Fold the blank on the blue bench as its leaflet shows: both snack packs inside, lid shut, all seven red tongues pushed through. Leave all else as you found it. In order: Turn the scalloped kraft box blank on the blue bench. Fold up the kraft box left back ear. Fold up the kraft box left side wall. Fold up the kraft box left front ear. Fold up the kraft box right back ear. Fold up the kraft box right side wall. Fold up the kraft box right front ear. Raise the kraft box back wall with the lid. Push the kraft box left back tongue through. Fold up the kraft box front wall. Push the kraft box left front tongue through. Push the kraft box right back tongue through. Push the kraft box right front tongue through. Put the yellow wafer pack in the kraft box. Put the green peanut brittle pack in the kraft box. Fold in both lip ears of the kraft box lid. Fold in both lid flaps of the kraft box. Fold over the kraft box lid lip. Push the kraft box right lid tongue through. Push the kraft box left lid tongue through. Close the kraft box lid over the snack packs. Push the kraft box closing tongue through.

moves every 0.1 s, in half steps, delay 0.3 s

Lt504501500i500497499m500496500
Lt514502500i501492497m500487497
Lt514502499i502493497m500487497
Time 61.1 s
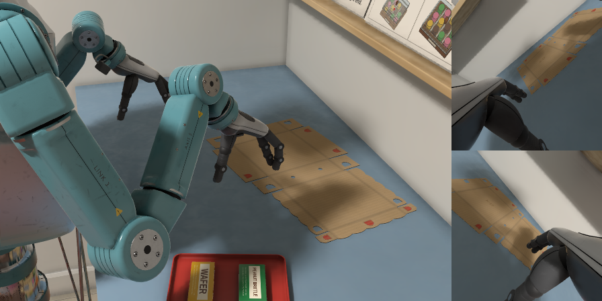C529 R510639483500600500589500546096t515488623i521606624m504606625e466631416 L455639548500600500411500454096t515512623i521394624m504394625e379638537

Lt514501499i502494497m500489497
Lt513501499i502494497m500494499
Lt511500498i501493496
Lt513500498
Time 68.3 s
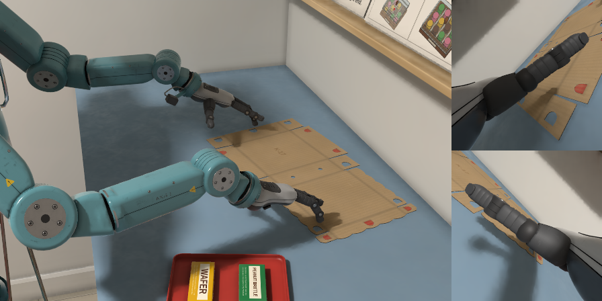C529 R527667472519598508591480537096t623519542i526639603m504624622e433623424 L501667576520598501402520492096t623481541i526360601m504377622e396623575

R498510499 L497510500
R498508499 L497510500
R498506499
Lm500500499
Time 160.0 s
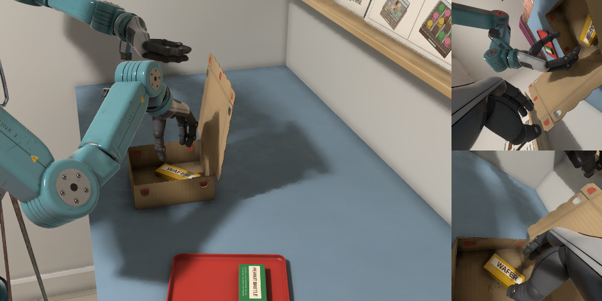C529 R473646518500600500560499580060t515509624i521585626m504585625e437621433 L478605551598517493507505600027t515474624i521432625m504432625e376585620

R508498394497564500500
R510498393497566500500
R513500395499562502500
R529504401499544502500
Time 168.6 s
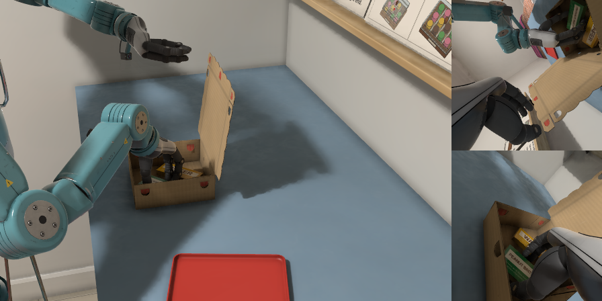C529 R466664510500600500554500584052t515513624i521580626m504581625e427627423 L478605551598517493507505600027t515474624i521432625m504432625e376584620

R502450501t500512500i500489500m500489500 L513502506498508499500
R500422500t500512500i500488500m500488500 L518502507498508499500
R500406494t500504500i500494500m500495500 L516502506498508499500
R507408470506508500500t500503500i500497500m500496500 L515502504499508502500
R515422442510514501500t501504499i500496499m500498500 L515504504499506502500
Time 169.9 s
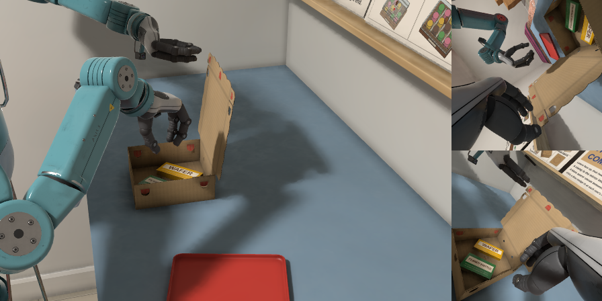C529 R472626488502598521572484568026t515526624i521567625m504568625e428619404 L483606552597516484516506599027t515474624i521432625m504432625e380582620

R524474478511504459500
R522484508484482445500
R522488524471472439500
R519490527466470437500
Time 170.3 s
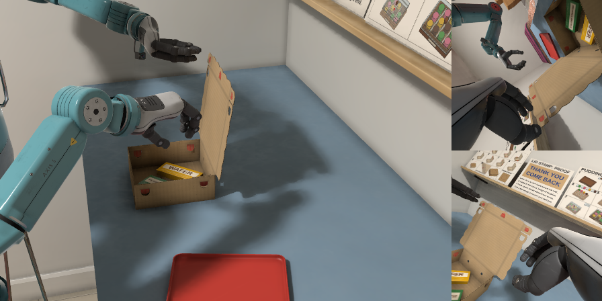C529 R479617476524584550582455536027t515526624i521567625m504568625e408622393 L483606552597516484516506599027t515474624i521432625m504432625e380582620

R518490525466468437500
R517490523468468439500
R519490521468468439500
R520492522466468437500
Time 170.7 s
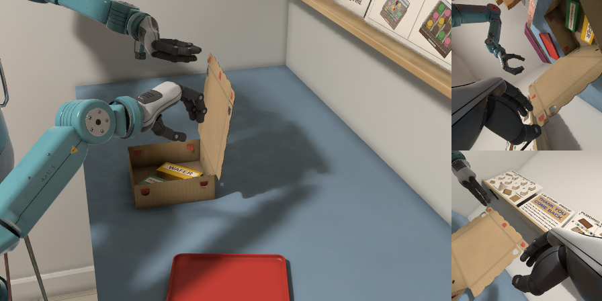C529 R484613479550575543549434557027t515526624i521567625m504568625e410618388 L483606552597516484515506599027t515474624i521432625m504432625e380582620

R520492522468468439500
R522492521468470439500
R523492519468470439500
R523492519468468439500
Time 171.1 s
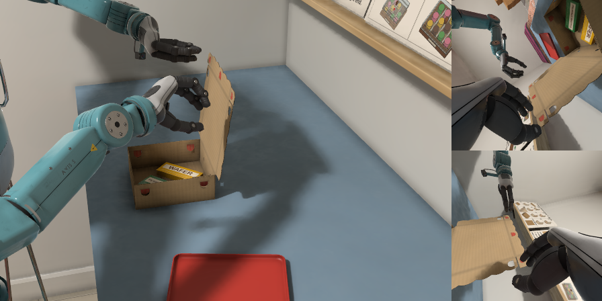C529 R489610484572556541502439579027t515526624i521567625m504568625e420607383 L483606552597516484515506599027t515474624i521432625m504432625e380582620

R523492519467468440500
R521492518468470444500
R513496509480482465500
R505498504492494488500
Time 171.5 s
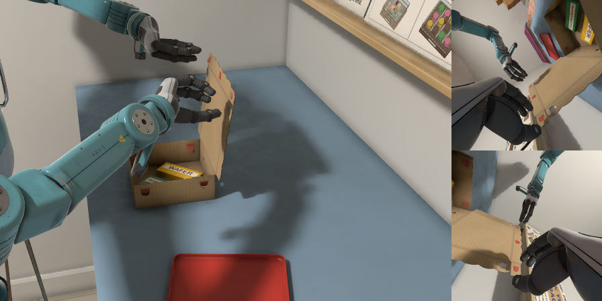C529 R494608489582530549461468586027t515526624i521567625m504568625e433593381 L483606552597516484515506599027t515474624i521432625m504432625e380582620

R499500502498498499500
hold
hold
R513502509500496500500 L516502500498504499500
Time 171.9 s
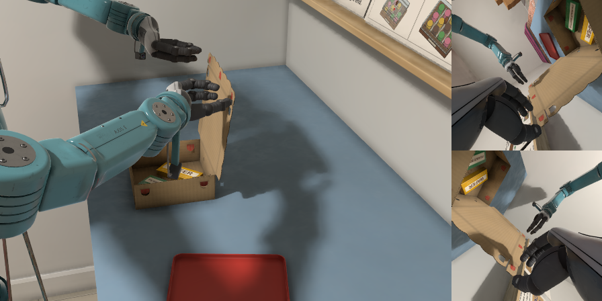C529 R497606492581515557444494582027t515526624i521567625m504568625e440583383 L483606552597516484515506599027t515474624i521432625m504432625e380582620

R527506515502492501500 L531504500498510499500
R536508520502488501500 L540506502498512499500
R532506522502488501500 L537506500498510499500
R516502524 L524504487498506499500
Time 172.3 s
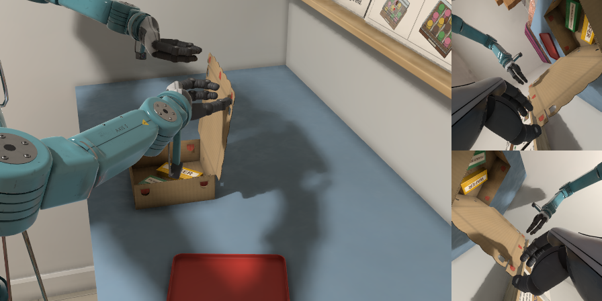C529 R498606492580515558442494581027t515526624i521567625m504568625e441582384 L484606552597515483517507598027t515474624i521432625m504432625e382583619

R500500528 L512502473
R490500531498508499500 L504500467502492501500
R487500531497518500500 L502498467502482501500
R483500523494532500500 L495498475504468501500
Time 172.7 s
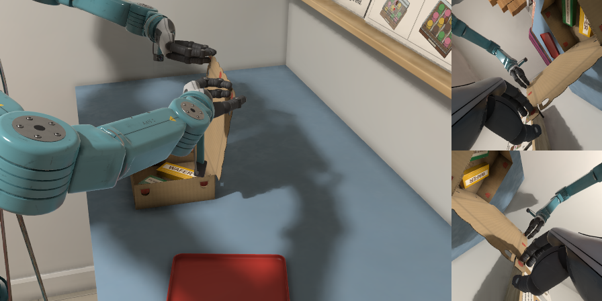C529 R504607497575515564436492577027t515526624i521567625m504568625e447581390 L491607551596514475524508597027t515474624i521432625m504432625e389583616

R484498513493544499500t500501500 L491500482509456502500
R486498507491550498500 L490498487509450502500t500499500
R489498507493550496500e477584546 L490498487507452501500
R489496507494538498500t500501500e488558542 L490498487506464500500
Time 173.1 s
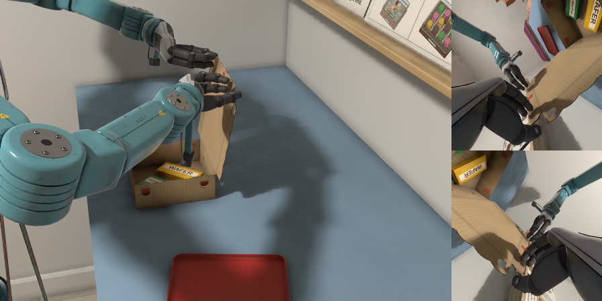C529 R502607503583516553447494584028t515525624i521567625m504568625e446588392 L492607545598515488511506599028t515475624i521432625m504432625e390586614

R486496507498524499500e493536533 L490498487504478501500
R485498508t500501500e496522520 L490498487502490501500
R487498510 L492498485
R490498512500496500500 L497498485498502499500
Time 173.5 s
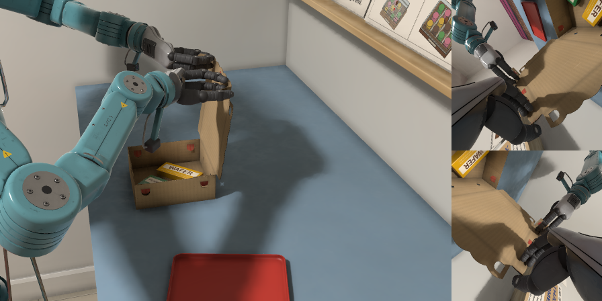C529 R499607503596517523477500597027t515525624i521567625m504568625e441604400 L490607544596516521479501598027t515475624i521432625m504432625e390596610

R494500513500492500500 L502498486498508499500
R498500514500492500500 L503500487500510500500t500499500
R500500513503490500500 L505502488500510500500
R500500513503490500500 L506502490498510499500
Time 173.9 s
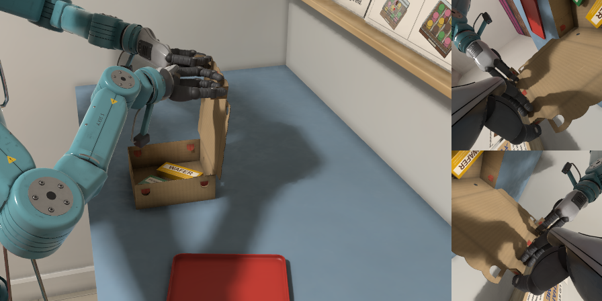C529 R497606505597517520480500598027t515526624i521567625m504568625e441607403 L488606541596517524475500597028t515475624i521432625m504432625e391598608

R502500510502492501500 L505500491497508500500
R502500510502492501500 L505500491497506500500t499498500
R500500506500494500500 L504500495500506500500
R498500490500494500500 L494500508500506500500t500499500
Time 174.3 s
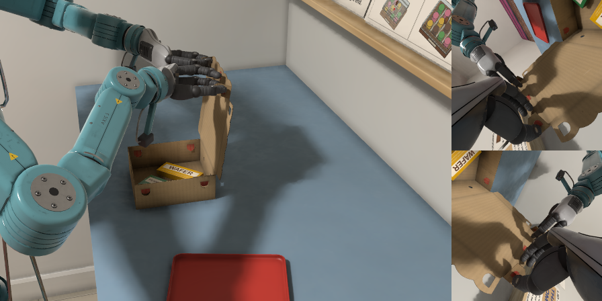C529 R496606508595517526474499596027t515525624i521567625m504568625e442606403 L489606538597516517482501598028t515475624i521432625m504432625e392597608

R494500474500494500500 L483498523500506500500
R495500459503486500500 L480498536497514500500t500501500
R500504453504476501500 L481502544496524499500
R503526444504466501500 L479528553494534498500t500501500
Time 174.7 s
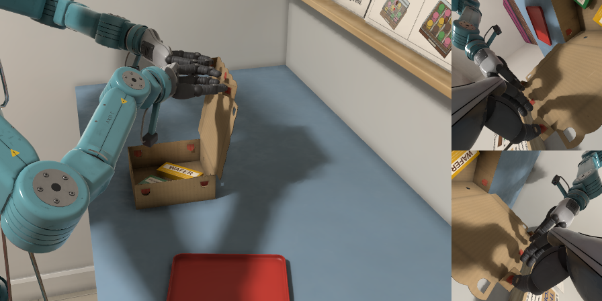C529 R496606509594517531469498595027t515526624i521567625m504568625e443604402 L490606537598516513487502599026t515473624i521432625m504432625e392596609

R499554442506462502500 L473556553493538499500
R501578456506468502500 L480578539494532500500
R502586479504478501500 L494584519496522499500
R502558494503488500500 L502558504498512499500
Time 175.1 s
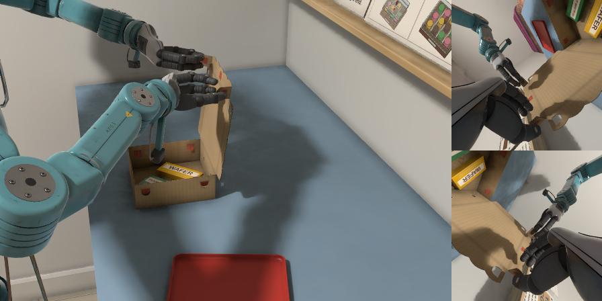C529 R495609500587517546454496589027t515526624i521567625m504568625e440595389 L485608545599516496503504600027t515474625i521432625m504432625e383590616

R501522498500496500500 L502522501
hold
L498500499
hold
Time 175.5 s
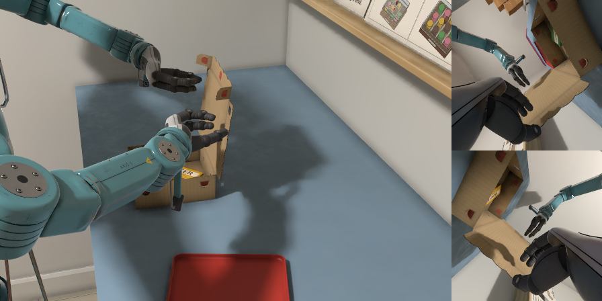C529 R495624494578515561439492579026t515526624i521567625m504568625e439594387 L483623550597515479520508598027t515474625i521432625m504432625e381595615

R510502506500498500500 L513502500500502500500
R531504516500494500500 L533504502499504502500
R536504523502494501500 L538506495499506502500
R519502524 L526504485
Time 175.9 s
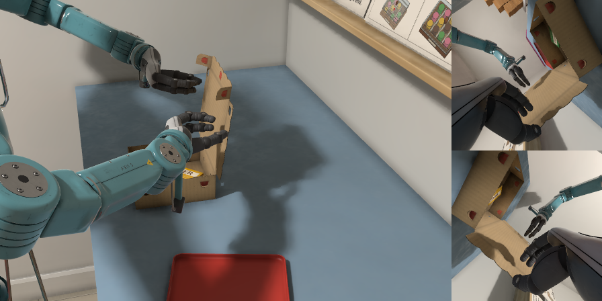C529 R495624494578516561439493579026t515526624i521567625m504568625e439594387 L483624550597515479521507598027t515474625i521432625m504432625e381595615

R498502524500504500500 L509500477502496501500
R489500525498512499500 L501498474503488500500
R486498525496526499500 L498500475504474501500
R484498518491544498500 L495500478507456501500
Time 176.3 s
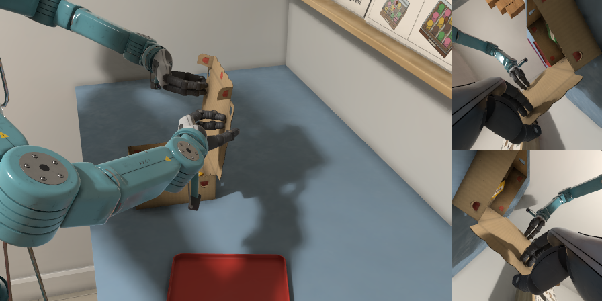C529 R501624498575515564437492577027t515526624i521567625m504568625e443594392 L489625549596515475524508597027t515474625i521432625m504432625e387595612

R480496514490554497500 L490498478509444502500t501495499
R481496513490558497500t500507499i500499500 L488496477510440503500t501494499
R486498514491554498500t501511498i500497499m500498499 L491496479509448502500t501491499i500503500m500501500
R487498512496542499500t501514497i500494499m500497499 L491498479507460501500t501488498i500505499m500503499e498556443
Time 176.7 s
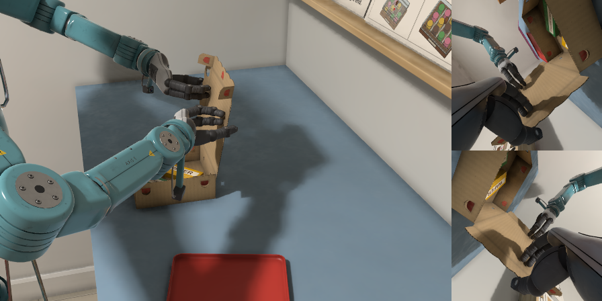C529 R499625502586517548452496588032t515521625i521567625m504568625e438604395 L489625545598516495505505600033t514480625i521432625m504433625e384601610

R486496514498526499500 L493498481503474500500t501487498i500506499
R484496515498512499500t499498501i500504501m500501501 L494498479t501491498
R488498514 L496498483t500502501i500495501m500498501
R492500509t499497501i500505501m500502501 L496498489t500503500m500497501
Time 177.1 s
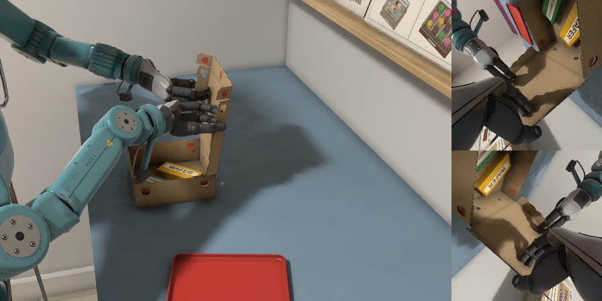C529 R496624504598517513486502599023t516527624i521564624m504566624e424624409 L487624543593517531469498595026t515475624i521435625m504433625e382615599

R500500500 L498500499t500503501
R508500491 L504502511
R513502485502492501500t500504499 L506502521500508500500t501498500
R516502482504476501500t500504499 L508502522498524499500
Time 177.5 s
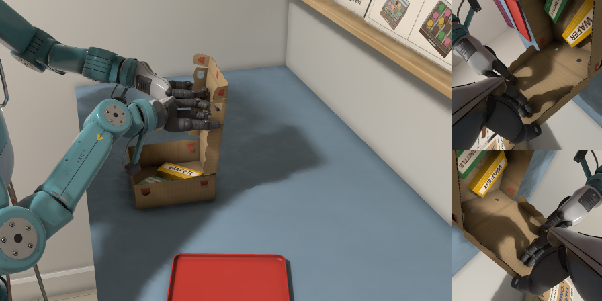C529 R494624505598517508491503600030t515522625i521567625m504567625e422627413 L486624540592517536464498593027t515475625i521434625m504433625e382618595

R515502476506466500500t500504499 L504502529496534499500t501498499
R513502463506464502500 L496502539493536499500t500498499
R508500465506472502500t500501500 L493500536493528499500
R505498478502486501500 L496500520497514500500
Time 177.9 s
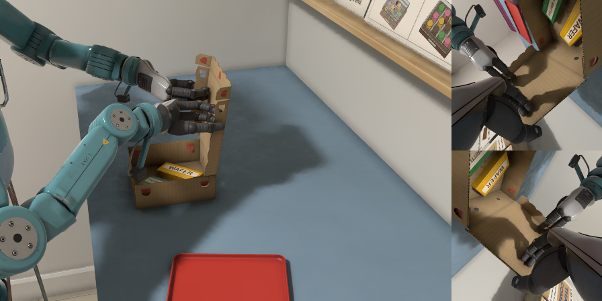C529 R496624503597517516483501599028t515525625i521568625m504568625e425623407 L487624543594517528472499596029t515476625i521432625m504432625e381614600

R502500494500496500500t500499500 L500500506500504500500
L500500500
hold
R494498498 L493498499t500504500i500497500m500497500
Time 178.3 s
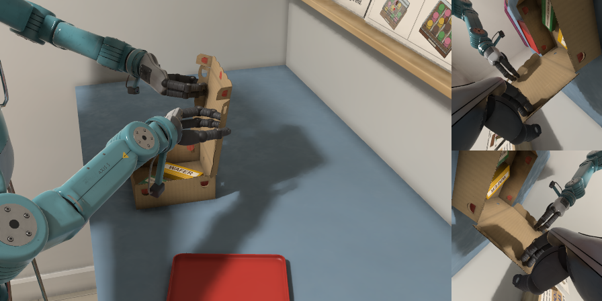C529 R498624498592517535465498594026t515527624i521568625m504568625e431611395 L486624548598517509491503600027t515474624i521432625m504432625e379605609

R462490486 L463490497496498502500
R430478472503504503500 L434480494488494505500m500497500
R421462457510516503500 L446474496467488514500
R435456450517528504500 L477472502445480524500
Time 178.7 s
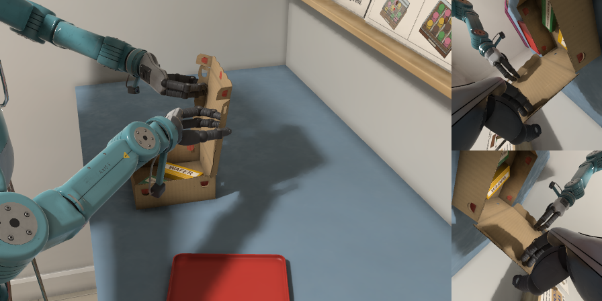C529 R498624498592517535465498594027t515526624i521568625m504568625e430611394 L486624548598517509491502600028t515475624i521431625m504431625e379605609

R467470464513524503500 L496474505434476528500
R492488485 L498474506431474528500
L499474507431474528500
L499474507433476530500
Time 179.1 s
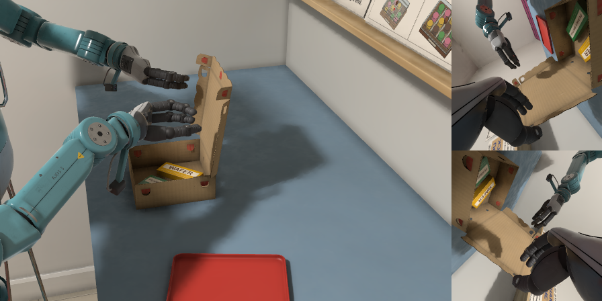C529 R483617489595517527474490596027t515526624i521568625m504568625e415616388 L476620548595529512481524595034t515478624i521429625m504429625e370608609

L498474509433476530500
L498472512433474530500
L498474512433474530500
L499476510433476527500
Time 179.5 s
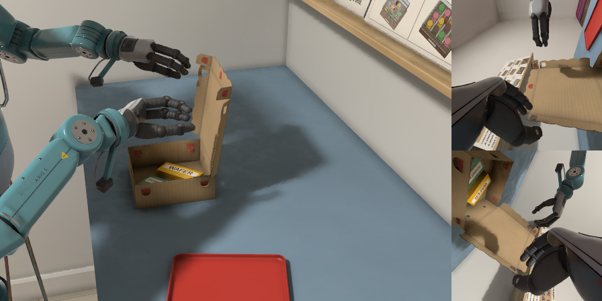C529 R482616487596517523479488597027t515526624i521568625m504568625e411618388 L475615549584554507456559567034t515478624i521429625m504428625e366617603

L499476510433476527500
L497478510433474530500
L497478510433474530500e520524454
L498478512433476530500e526518457
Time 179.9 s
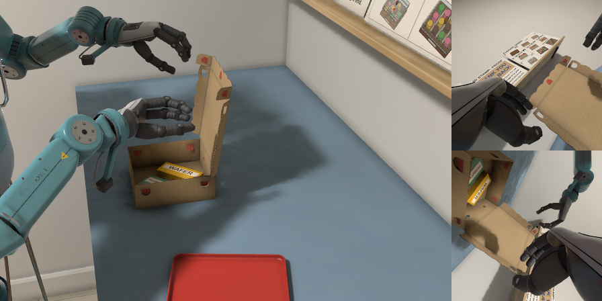C529 R482616487596517523479488597027t515526624i521568625m504568625e411618389 L474610551571570489433571523034t515478624i521429625m504428625e367624594

L500478513436476529500e533514455
L505478507444478532500e549506455
L528470482479494540500e609472474
L555458460517514548500e664424498
